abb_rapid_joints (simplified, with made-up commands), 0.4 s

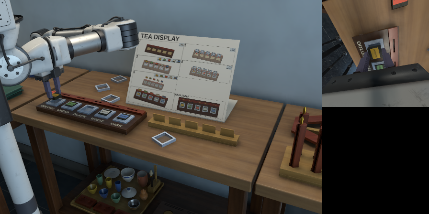R joints 19 91 -97 126 86 -84 8, 521 266 867, 0 0 -100, 99 15 0, 36. Torso joints 651. Base. Camera -128 -781 1377, 70 54 -46, 59 -80 -4
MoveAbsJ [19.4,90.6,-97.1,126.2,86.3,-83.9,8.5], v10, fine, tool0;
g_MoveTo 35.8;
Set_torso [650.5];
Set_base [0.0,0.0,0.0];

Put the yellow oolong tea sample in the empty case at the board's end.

MoveAbsJ [19.1,89.4,-98.8,125.7,84.3,-83.2,8.5], v40, fine, tool0;
g_MoveTo 26.8;
Set_base [-0.1,0.1,0.0];
